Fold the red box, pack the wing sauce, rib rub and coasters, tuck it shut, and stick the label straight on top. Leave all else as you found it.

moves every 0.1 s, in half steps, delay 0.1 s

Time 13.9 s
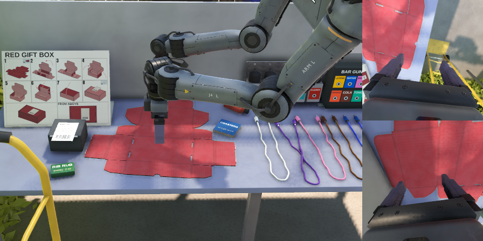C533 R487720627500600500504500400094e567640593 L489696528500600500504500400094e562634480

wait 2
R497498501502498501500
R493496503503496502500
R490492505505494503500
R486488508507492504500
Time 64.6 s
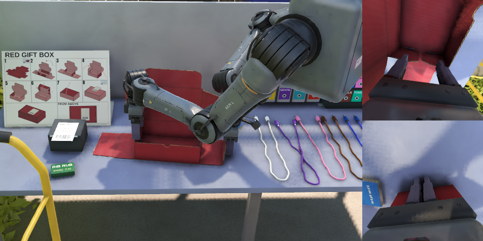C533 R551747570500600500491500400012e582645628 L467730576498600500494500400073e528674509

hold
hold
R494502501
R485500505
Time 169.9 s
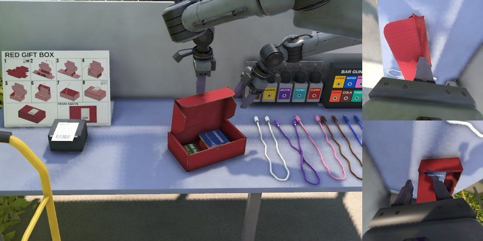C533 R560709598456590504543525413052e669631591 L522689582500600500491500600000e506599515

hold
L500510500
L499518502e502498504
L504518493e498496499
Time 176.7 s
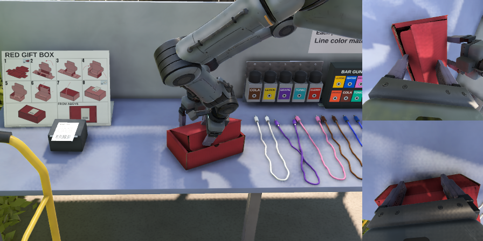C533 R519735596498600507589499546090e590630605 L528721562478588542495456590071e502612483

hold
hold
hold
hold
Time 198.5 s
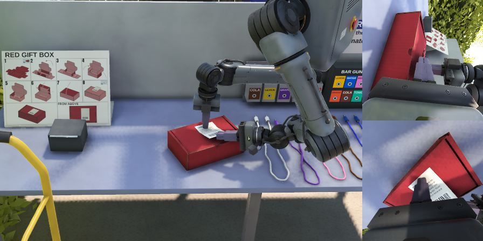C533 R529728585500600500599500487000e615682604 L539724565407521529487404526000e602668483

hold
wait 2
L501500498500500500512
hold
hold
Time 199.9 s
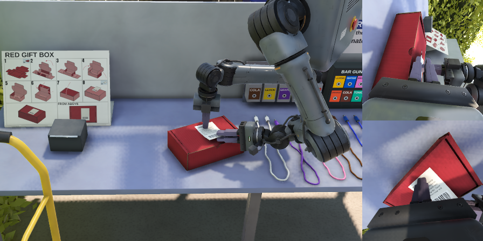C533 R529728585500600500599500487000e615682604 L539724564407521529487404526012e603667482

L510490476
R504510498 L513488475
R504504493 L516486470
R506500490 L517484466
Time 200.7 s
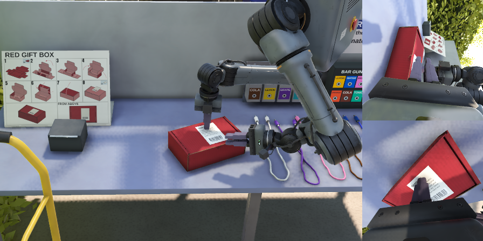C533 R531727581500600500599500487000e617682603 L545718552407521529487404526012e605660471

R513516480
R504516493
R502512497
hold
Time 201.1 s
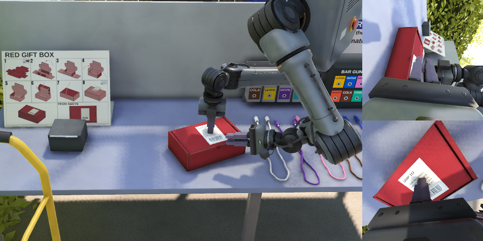C533 R533729577500600500599500487000e617682603 L545718552407521529487404526012e605660472

hold
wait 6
R502506492
R508496484
R516492470
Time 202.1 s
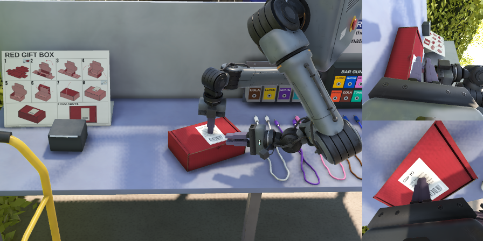C533 R534729576500600501599500487000e618682603 L545718552407521529487404526012e605660472

R522492457
R520504460
R512518477
R504518493
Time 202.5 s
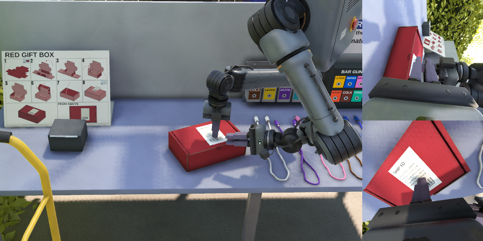C533 R538729568500600500599500487000e619682602 L545718552407521529487404526012e605660472

R503512499
hold
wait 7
R502506497
R504494493
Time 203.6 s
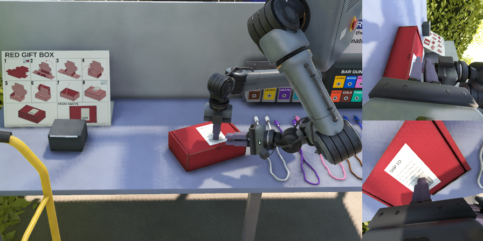C533 R538729568500600501599500487000e619682603 L545718552407521529487404526012e605660472

R504490493
R502492497
hold
hold
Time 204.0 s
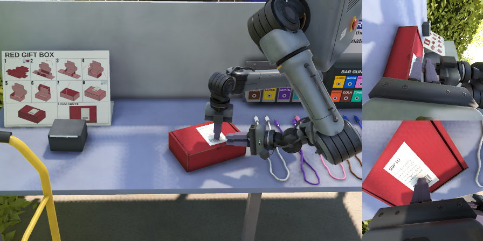C533 R539728567500600500599500487000e620682602 L545718552407521529487404526012e605660472

hold
R502500489500502500500
R504502482500504500500
R504512486500504500500
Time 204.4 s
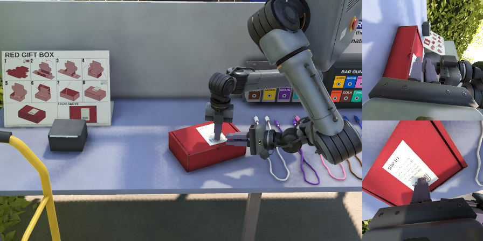C533 R539728565500600500599500485000e619682601 L545718552407521529487404526012e605660472

R502520497
R499514502
hold
hold
hold
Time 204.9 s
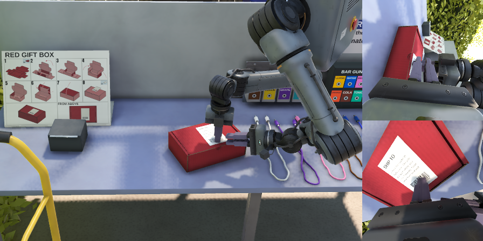C533 R539729564500600500599500484000e619682602 L545718552407521529487404526012e605660472

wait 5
R502508501
R502496501
R502484501
R500484500
hold
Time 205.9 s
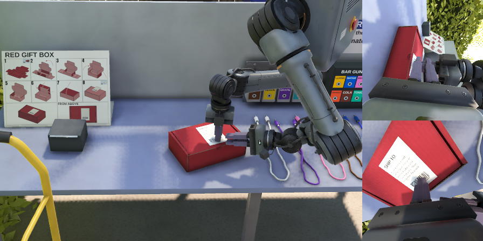C533 R539727564500600500599500484000e619682601 L545718552407521529487404526012e605660472

hold
hold
R495462509499500506540 L511474479500500500540
R490424520495500511540 L520448456500500500540
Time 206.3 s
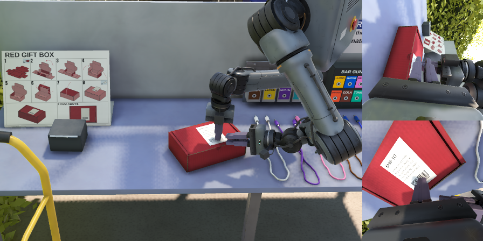C533 R539723565498600500599502485000e620682601 L546716551407521529487404526012e605659469

R490412520493500512540 L526440446500500500540
R490420520494500510540e506500487 L524442454500500500540
R493452515499500506540e499500502 L512464472500500500534
R499484506501500503540e498500503
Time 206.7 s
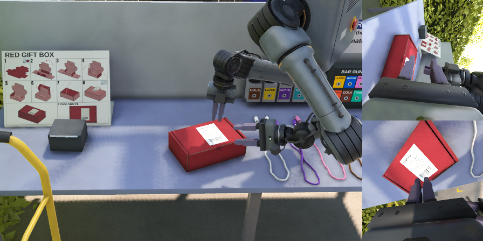C533 R537707569491599495598509484025e622682598 L551705541407522529486405526052e605649459

R500498500500500500535e499500502
R500502500
hold
L500500500
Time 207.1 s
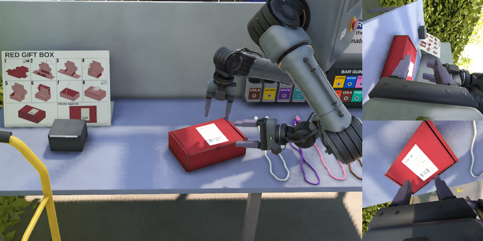C533 R537707569491599495598509484060e622682598 L551705541407521529486404526061e605649459

hold
hold
hold
hold
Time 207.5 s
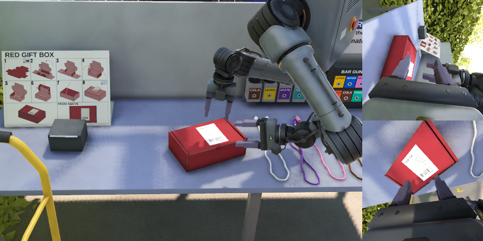C533 R537707569491599495598509484060e622682598 L551705541407521529486404526061e605649459

hold
hold
hold
hold
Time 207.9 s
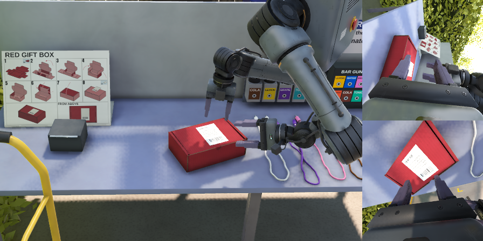C533 R537707569491599495598509484060e622682598 L551705541407521529486404526061e605649459

done
